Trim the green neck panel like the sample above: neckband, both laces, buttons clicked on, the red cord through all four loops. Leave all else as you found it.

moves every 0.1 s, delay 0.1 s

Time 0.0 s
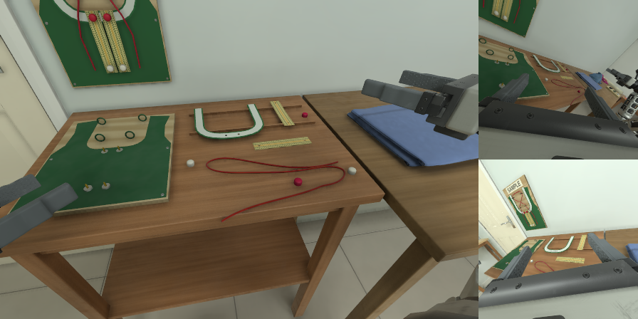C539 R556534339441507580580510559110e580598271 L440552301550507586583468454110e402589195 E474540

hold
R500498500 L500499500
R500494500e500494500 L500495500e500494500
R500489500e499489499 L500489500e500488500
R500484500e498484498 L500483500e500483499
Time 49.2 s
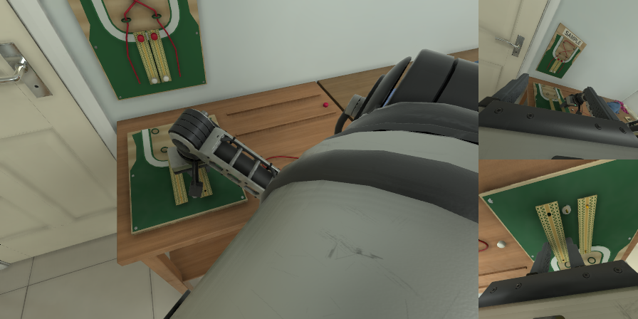C551 R471624338490595529405500468030e537600294 L415548272508507599594468494110e426585159 E448552

R481505503
R487507502
R495508500
R499508499
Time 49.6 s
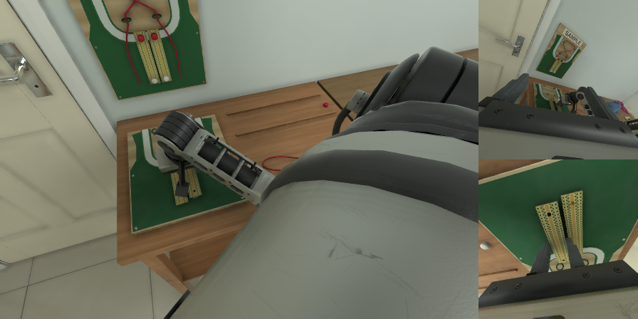C551 R466627339490595529405500468030e533600295 L415548272508507599594468494110e426585159 E448552

R501507498
R501506498
R500506498
R500505500
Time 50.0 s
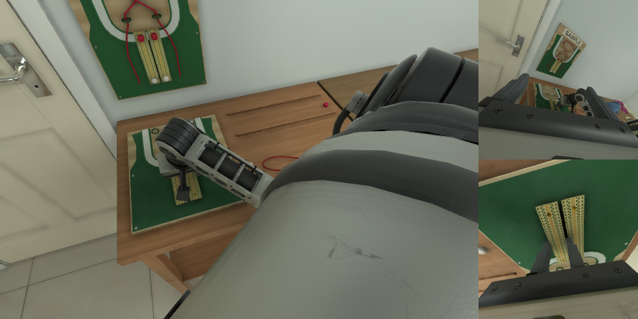C551 R466629338490595529405500468030e533600294 L415548272508507599594468494110e426585159 E448552

R500503501
R500502501
hold
R500500500
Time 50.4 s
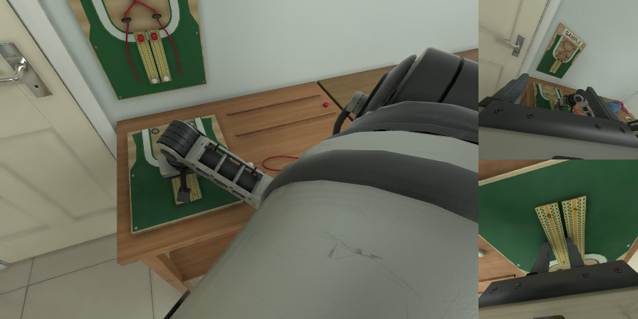C551 R466631338490595529405500468030e534600294 L415548272508507599594468494110e426585159 E448552

hold
hold
R500500500500500500510
hold
hold
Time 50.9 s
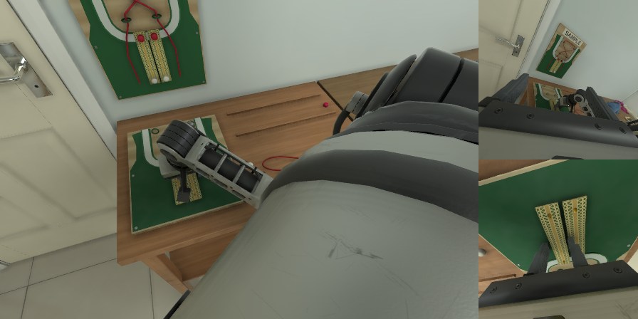C551 R466630339490595529405500468040e534600294 L415548272508507599594468494110e426585159 E448552

hold
R500495500
R500486500
R504478502500501500495
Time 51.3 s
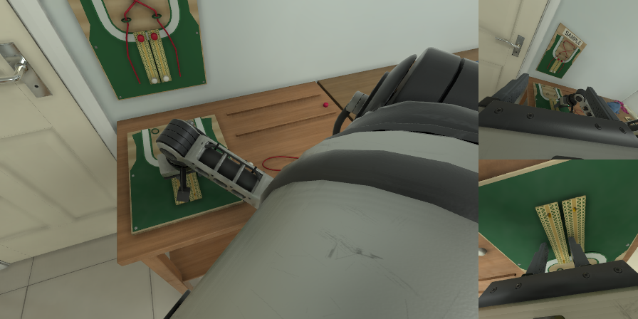C551 R466628338490595529405500468040e533600294 L415548272508507599594468494110e426585159 E448552

R511474506
R522478513500502500500
R534489520500503500500
R543498524500504500500
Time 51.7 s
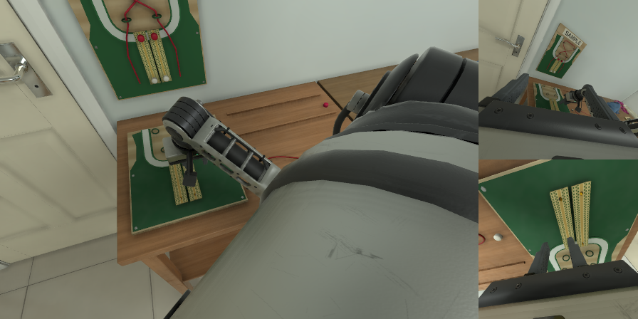C551 R475619344491595530404500471035e537599297 L415548272508507599594468494110e426585159 E448552

R545501526500504500500
R545501526500504499500
R545501525500504499500
R545501524500505500500
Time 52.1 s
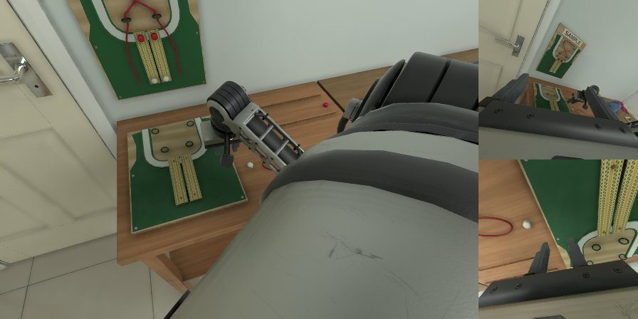C551 R495620355493595530403500477035e550597297 L415548272509507599594468494110e426585159 E448552

R546500522500505500500
R547500519500504500500
R549501516500504500500
R550501511500505499500
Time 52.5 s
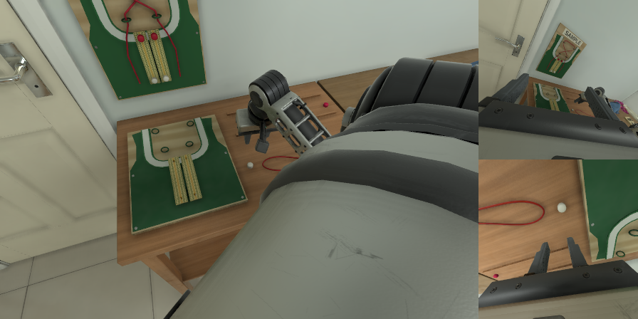C551 R512620363494595530402499482035e558595296 L415548272509507599594468494110e426585159 E448552

R550501505500505499500
R550501498500505500500
R550501491500504500500
R548501484500504499500
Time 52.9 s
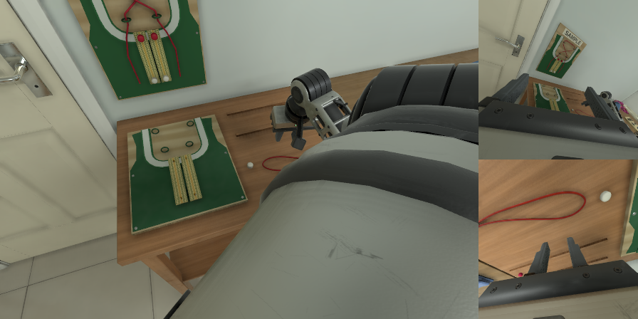C551 R537620363496595530401499490035e571591286 L415548272509507599594468494110e426585159 E448552

R546501478500504499500
R544501474500504500500
R543501472500504500500
R540503473500504500500
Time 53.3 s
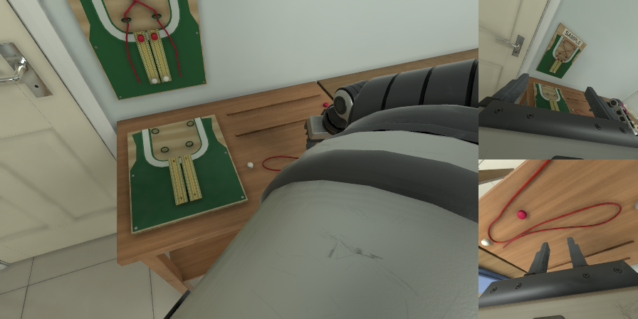C551 R557621352498595530400500496035e577586269 L415548272508507599594468494110e426585159 E448552

R537508475500504500500
R528513481
R514517491
R503515498
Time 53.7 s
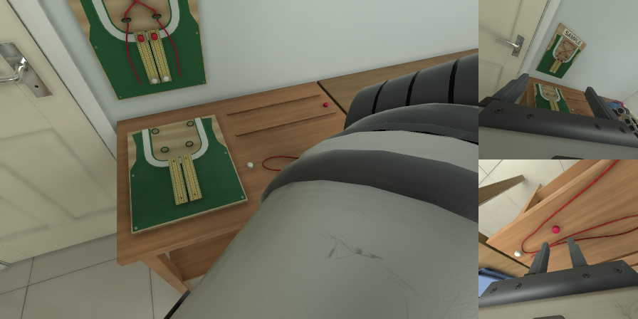C551 R568626344499595530400499499035e577583257 L415548272508507599594468494110e426585159 E448552

R499508500
hold
hold
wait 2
R499507500499500499493
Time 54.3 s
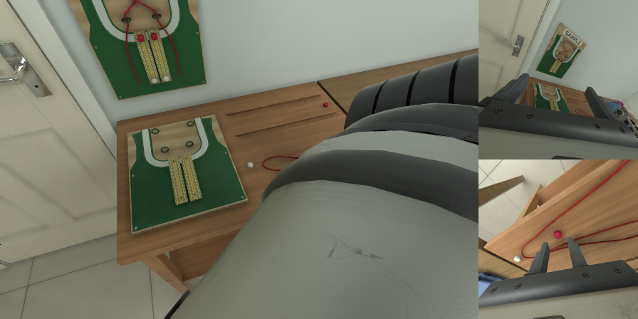C551 R568628344499595530400500499035e577583257 L415548272508507599594468494110e426585159 E448552

R499513500
R499514500
R500512500
R500507500
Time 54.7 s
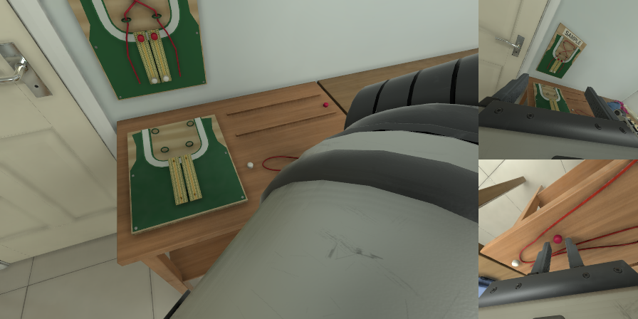C551 R568633344500596529400501499028e576585257 L415548272508507599594468494110e426585159 E448552

hold
hold
R500500500500500500472
hold
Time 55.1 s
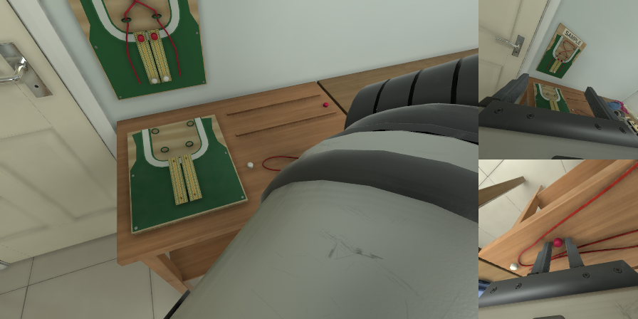C551 R568634344500596529400501499028e575585257 L415548272508507599594468494110e426585159 E448552

hold
hold
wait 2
R500490500
R499479501
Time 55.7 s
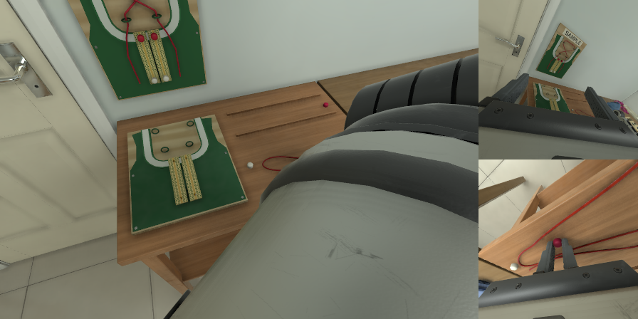C551 R568633344500596529400501499015e575585257 L415548272508507599594468494110e426585159 E448552

R494471504500499500500
R486469510500498500500
R474479520500495500500
R464491529500492500500
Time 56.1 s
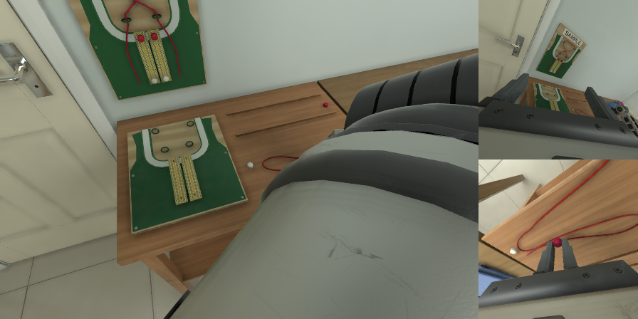C551 R564621348500596530400501497015e578584261 L415548272508507599594468494110e426585159 E448552

R458499531500491500500
R455501529500491500500
R453501523500491500500
R450500517500491501500
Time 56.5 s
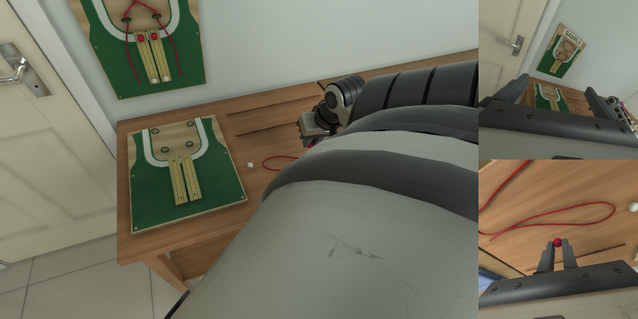C551 R542621361496596529402501482015e575588283 L415548272508507599594468494110e426585159 E448552

R448500510500490501500
R447501505500490500500
R447501500500490500500
R447500497500490501500
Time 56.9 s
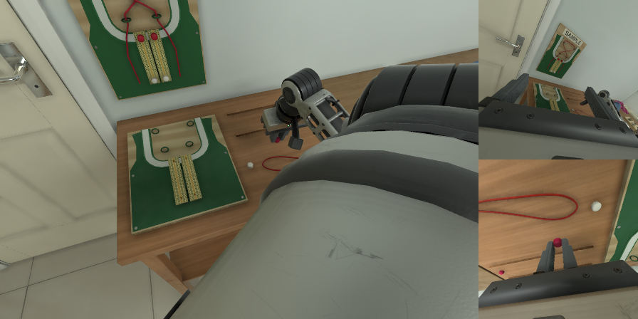C551 R522621364492596528405501469015e569590292 L415548272508507599594468494110e426585159 E448552

R447500494500490501500
R447501492500490500500
R448501490499490500500
R448501490499490501500
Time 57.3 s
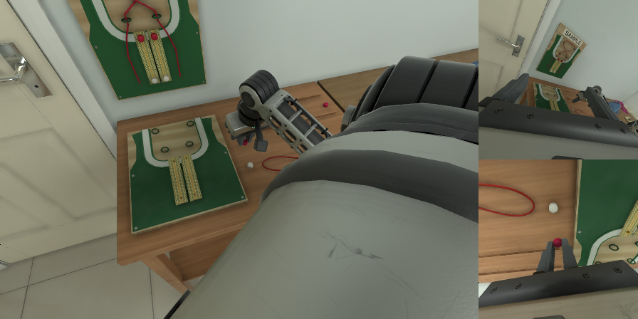C551 R499621361488596526411501455015e559592301 L415548272508507599594468494110e426585159 E448552

R448501490500490501500
R447501489500490500500
R447500489500490500500
R448500490500491501500
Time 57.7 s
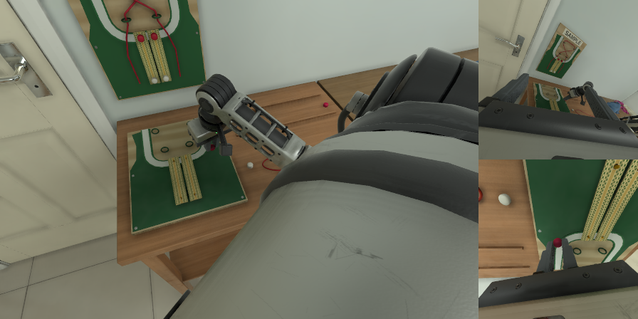C551 R476622357484596524418501443015e545594308 L415548272508507599594468494110e426585159 E448552

R450501490500491501500
R454502491500492500500
R465505494500494500500
R478508498
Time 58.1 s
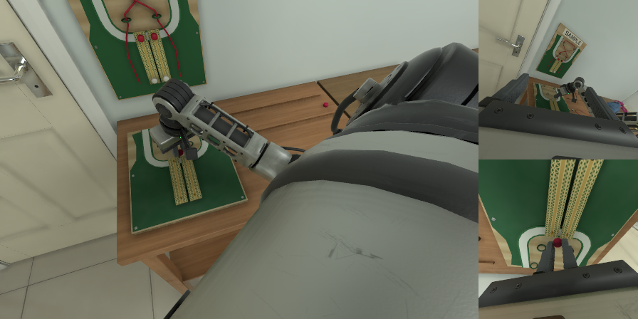C551 R454623352481596522426501432015e526593311 L415548272508507599594468494110e426585159 E448552

R490506500
hold
R500500500
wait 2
R500505499
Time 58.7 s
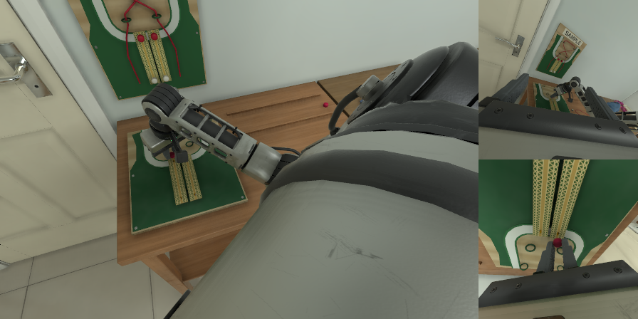C551 R451624352481596522427501432015e524593311 L415548272508507599594468494110e426585159 E448552

R500510498
R500512498
R501510499
R500508500
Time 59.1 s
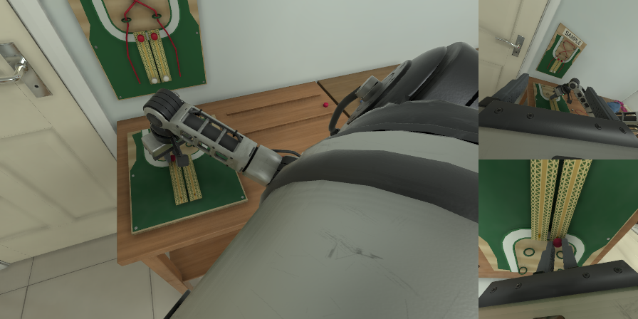C551 R452627352481596521427501432015e525594310 L415548272508507599594468494110e426585159 E448552

R500507500
R500508500
R500511500
R500511500
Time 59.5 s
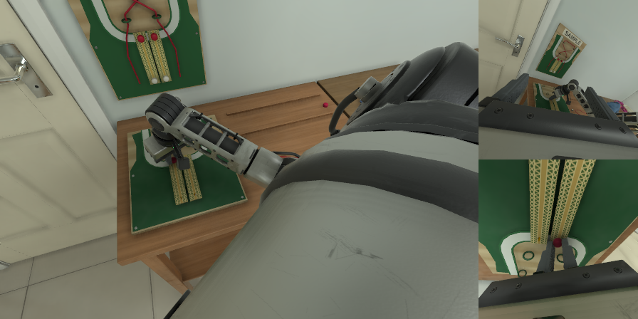C551 R451629352480596522427501432015e525594310 L415548272508506599594468494110e425585160 E448552

hold
hold
R500505500
R500500500
R500498500499500500500
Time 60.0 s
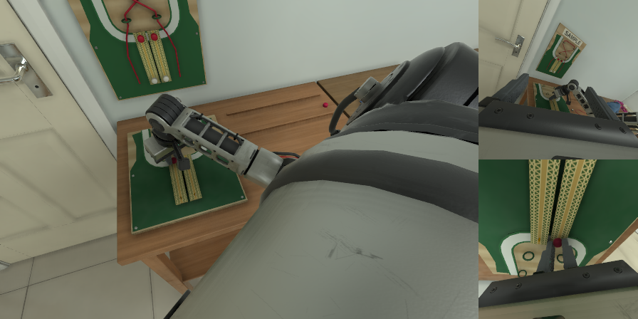C551 R452629352481596522427501432015e525594310 L415548272508507599594468494110e426585159 E448552

hold
hold
hold
hold
R499498500500500500512
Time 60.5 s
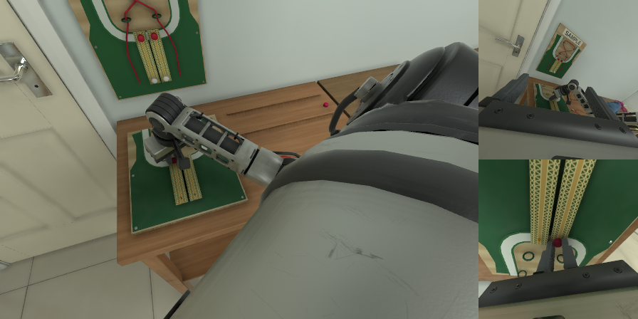C551 R452629352481596521427500432015e526594309 L415548272508507599594468494110e426585159 E448552

hold
hold
hold
R501496500
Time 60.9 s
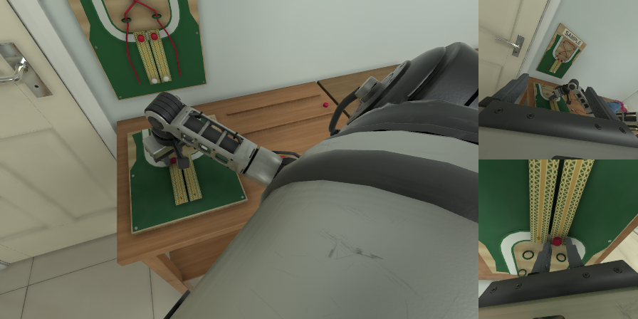C551 R451629352481596521427500432027e525594310 L415548272508507599594468494110e426585159 E448552

R501487500
R506479503500501500506
R516476508500502500500
R528482515501503501500
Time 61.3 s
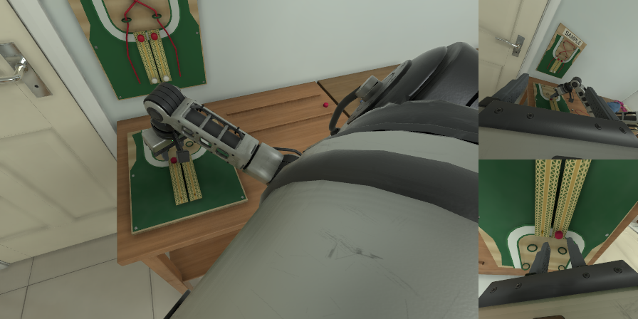C551 R455621353481596522426500433033e527593312 L415548272508507599594468494110e426585159 E448552

R539493521501505501500
R545500524501507500500
R546501525502507500500
R546501524502506501500
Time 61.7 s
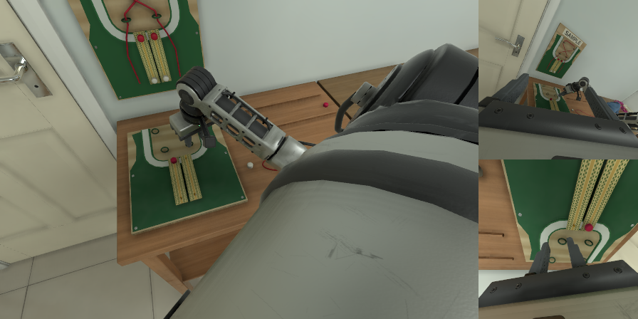C551 R473619363482595525420501440033e540592313 L415548272509507599594468494110e426585159 E448552

R546501524502506501500
R547501525502507500500
R546501525501507500500
R546501525501507501500
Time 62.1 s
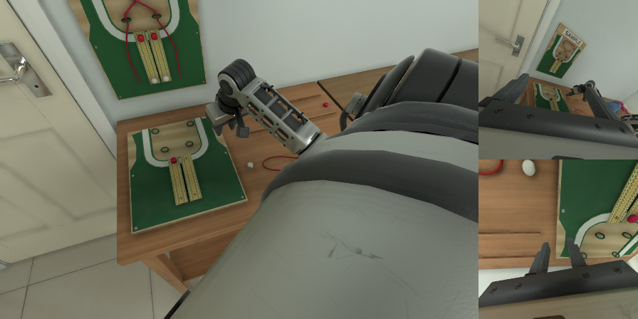C551 R491619372483594529415501447033e550591312 L415548272509507599594468494110e426585159 E448552

R546501525502506501500
R546501524502506500500
R546501524502507500500
R546501525502507501500
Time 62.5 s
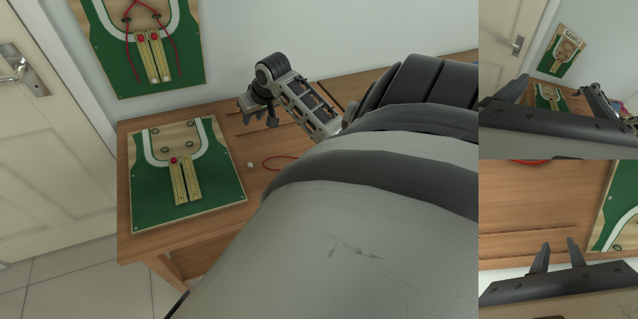C551 R511620383485593532411501455033e560588310 L415548272508507599594468494110e426585159 E448552

R546501525502507501500
R546501524501507500500
R546501524501506500500
R547501525502506500500
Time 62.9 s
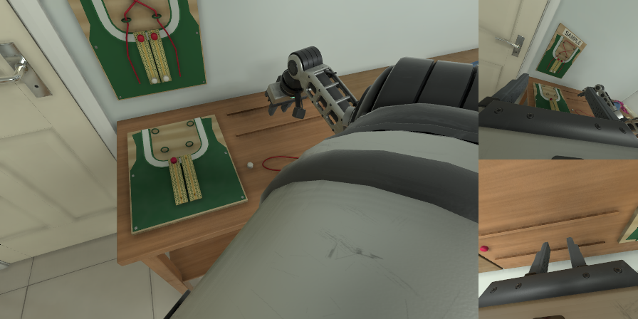C551 R531620394487592536407501464033e566585310 L415548272508507599594468494110e426585159 E448552

R546501525502507501500
R546500525502507501500
R546500524502507500500
R546501524502507500500
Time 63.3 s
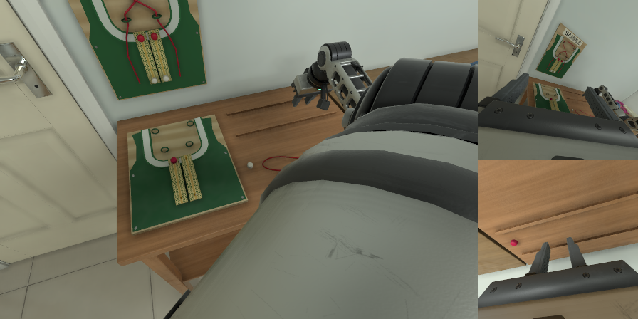C551 R554621406490591540403500475033e570580314 L415548272508507599594468494110e426585159 E448552

R546501525502507500500
R545503524502506500500
R541506522502506501500
R530512516
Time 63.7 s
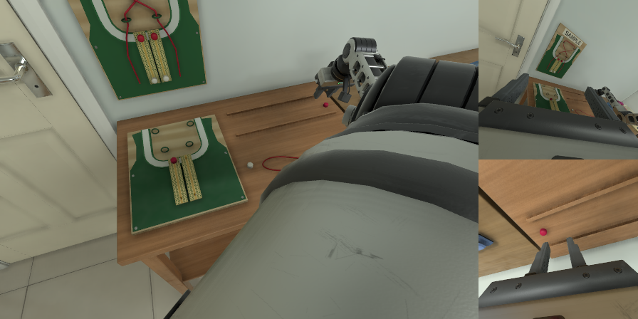C551 R573622416493590543401499484033e571573321 L415548272508507599594468494110e426585159 E448552

R514517507500502500500
R503516501500501499500
R500508500
R500502500
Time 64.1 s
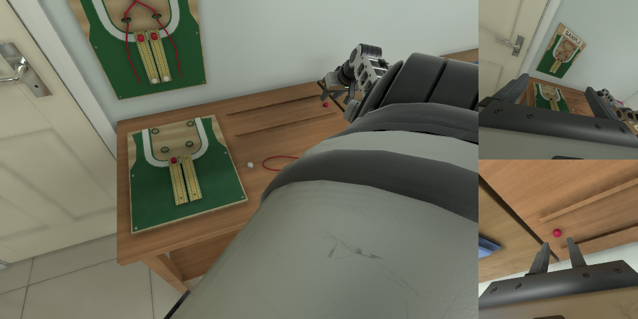C551 R577628418494590543401500486033e569572323 L415548272508507599594468494110e426585159 E448552

hold
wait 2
R499506500500500500494
R499511501
R499513501
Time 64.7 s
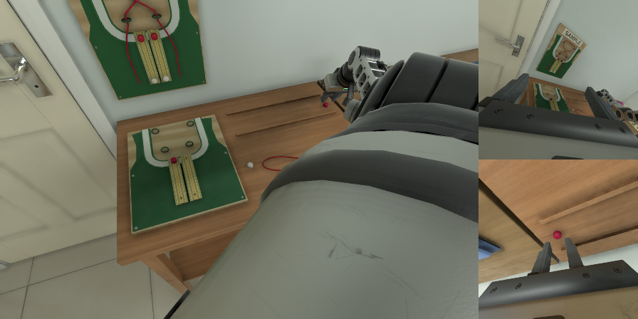C551 R576630418494590543401500486027e568572324 L415548272508507599594468494110e426585159 E448552

R499511500501500500500
R500507499
hold
R500500501
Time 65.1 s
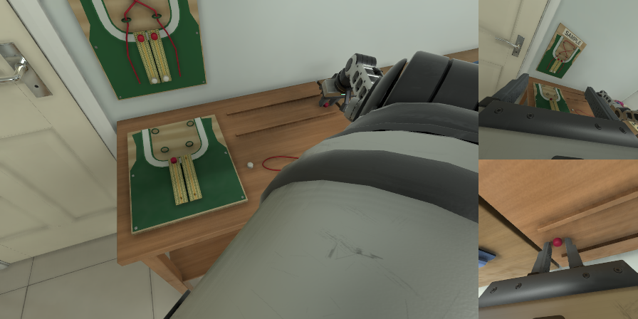C551 R576633418494590544401500486027e567573324 L415548272508507599594468494110e426585159 E448552

R499500500500500500472
R500500500
hold
hold
hold
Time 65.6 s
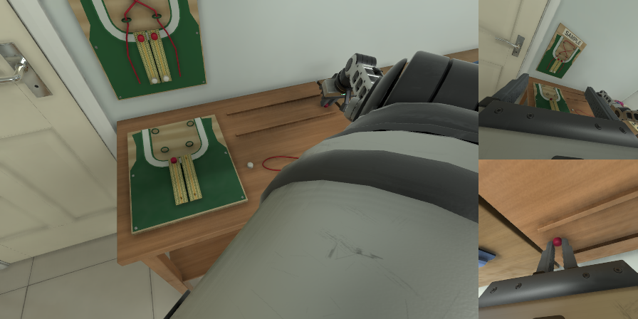C551 R576633419494590544401500486015e567573324 L415548272508507599594468494110e426585159 E448552

hold
R500490500
R499479499
R494470497500499500500
R486469492500498500500
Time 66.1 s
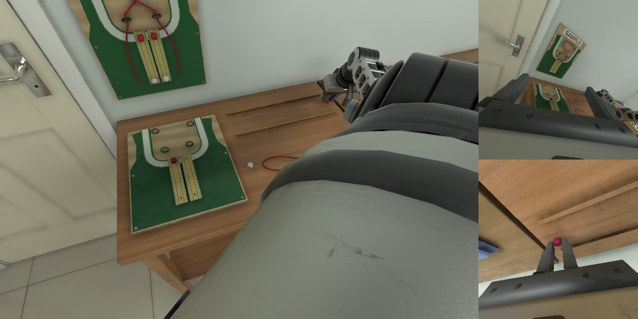C551 R576627418494590544401500486015e569573323 L415548272508507599594468494110e426585159 E448552

R472479485499496500500
R460492479499494500500
R454499476500493500500
R453501474500492501500
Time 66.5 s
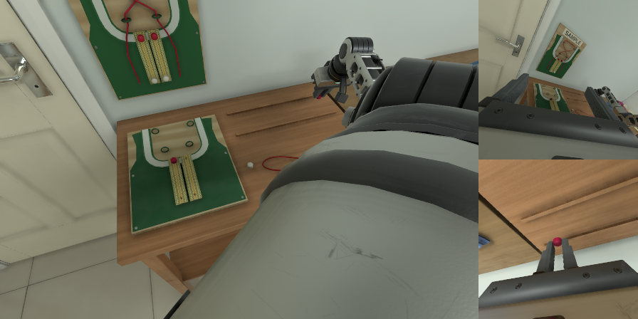C551 R560620410491590543402501478015e571578314 L415548272508507599594468494110e426585159 E448552

R453501474500492501500
R453501475500492500500
R453501476500493500500
R454501475499493501500
